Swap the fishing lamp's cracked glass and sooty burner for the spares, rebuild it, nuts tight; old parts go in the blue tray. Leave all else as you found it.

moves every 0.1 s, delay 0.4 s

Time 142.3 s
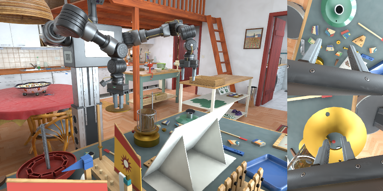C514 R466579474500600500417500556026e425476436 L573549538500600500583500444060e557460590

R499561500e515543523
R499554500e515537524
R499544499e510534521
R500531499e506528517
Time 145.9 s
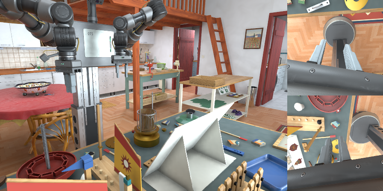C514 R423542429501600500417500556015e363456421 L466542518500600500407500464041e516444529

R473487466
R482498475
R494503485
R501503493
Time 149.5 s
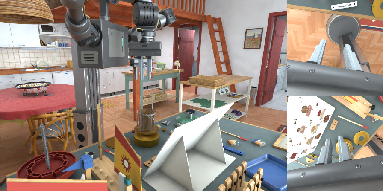C514 R506528411500600500400500509015e439449402 L495547540500600500420500440041e538448561

B529503583
B529503581
R490498499500500499500 L490500499500500499500 B527502574
B524502568
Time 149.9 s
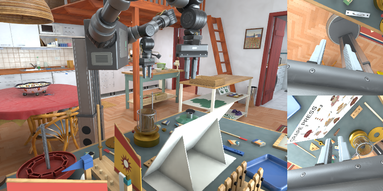C514 R551529430500600502401500484015e491446409 L509547552500600501438501422041e546448591

B522502563
R492501490 B520502559
B518502552
B515502546
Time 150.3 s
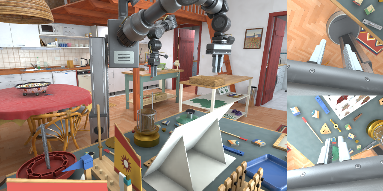C514 R590528466499600499408499461015e533447424 L521548575499600499458498409041e545447613

L502502505 B513501538
B510501530
R493499491 B507501522
R494500491 B504501514
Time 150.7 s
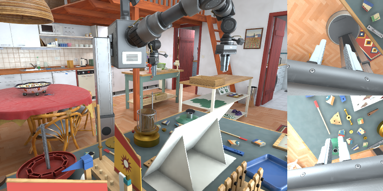C514 R611528491500600500416500445015e566447445 L523547586500600500474500403041e541447633

L498500497
B501501499
B501501492
B502501485
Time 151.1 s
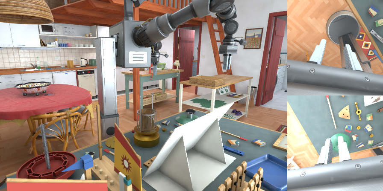C514 R617528501500600500420500440015e576447453 L523547591500600500481500402041e539447639

B503501478
R497501495 B504501471
L499501497 B504501464
B505501459
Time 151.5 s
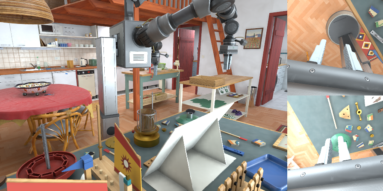C514 R617528501500600500419500441015e576447453 L525547591500600500480500402041e540447639

R498500500 B506501454
B507501448
R497500499 L498500499500501500500 B507501441
R497501498500501500500 B508501437
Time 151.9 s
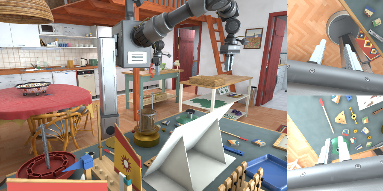C514 R613528487500600500414500448015e569447445 L529547585500600500471500404041e547447633

B509500432
R498501499 B509500427
B509500420
R497500499 B509500418
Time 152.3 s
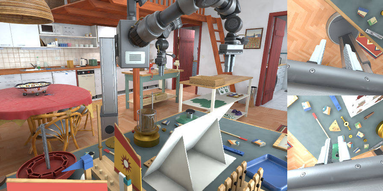C514 R602528464500600500407500464015e550447428 L535547575500600500455500411041e563447618

B510500414
B511500412
B513500410
L499501500 B514500408
